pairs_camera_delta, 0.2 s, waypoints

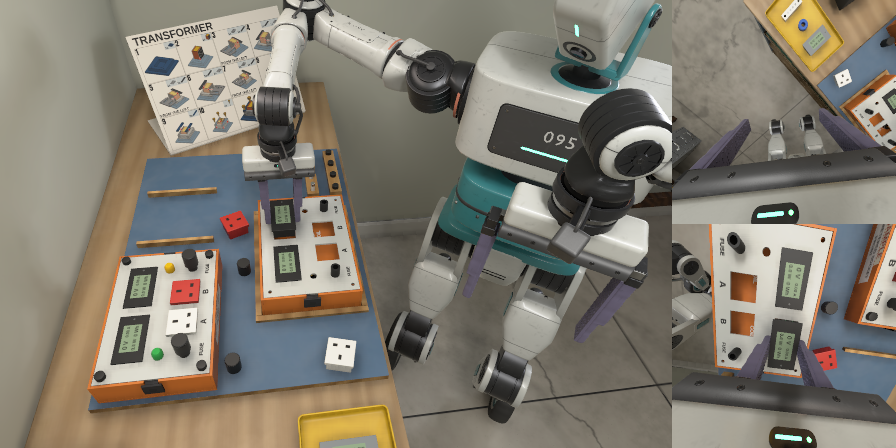R -111 -18 953, -3 69 72, -99 8 -12, 48. L 237 104 576, -4 70 72, -89 -35 29, 128. Base. Camera 771, 4 -70 -72

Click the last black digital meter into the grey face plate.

R: position x=+0 y=+3 z=+3 rotation rx=-0.1 ry=-0.1 rz=+0.0 grip=-11 | L: position x=+1 y=+1 z=+0 | base forward=+0 left=+0 turn_left=+0.0
